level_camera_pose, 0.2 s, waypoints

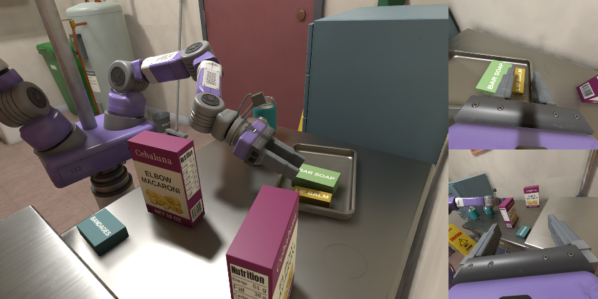R -534 140 415, 97 18 -19, -19 0 -98, 94. L 119 324 476, 80 43 -42, -47 0 -88, 37. Camera 413, -4 50 87, 100 9 0
R367535354597518481481500402094 L530581369580543458453500412037

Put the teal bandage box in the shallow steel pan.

L527577369579544458453500412037
